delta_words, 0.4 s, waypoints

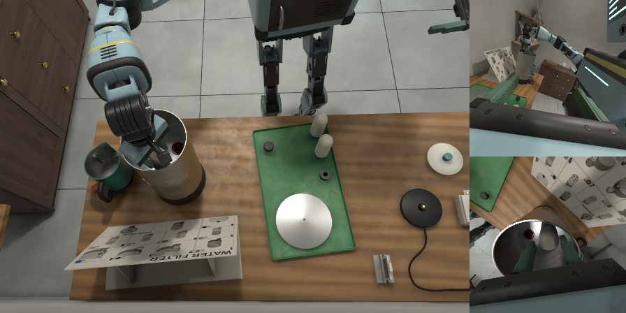R -245 814 327, -1 100 0, -55 0 -83, 47. L 408 678 627, -99 9 -11, -12 -12 99, 110. Base. Camera 1148, -6 93 36, 100 6 0

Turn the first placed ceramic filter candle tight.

R down 10 ccw 20 close 40 L right 0
